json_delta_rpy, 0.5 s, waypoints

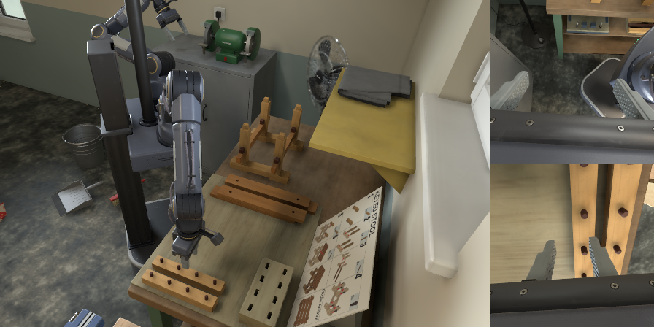R -10 -690 88, -3 4 -100, -63 -77 -1, 42. L 189 381 376, 43 -44 -79, -71 -70 0, 110. Base. Camera -101 -1291 928, 30 72 -62, 94 -34 5

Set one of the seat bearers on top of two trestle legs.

{"right": {"position": {"x": -12.3, "y": -10.5, "z": -12.0}, "rotation": {"roll": -1.8, "pitch": -1.7, "yaw": -2.4}}, "left": {"rotation": {"roll": 0.0, "pitch": 0.1, "yaw": 0.0}}}
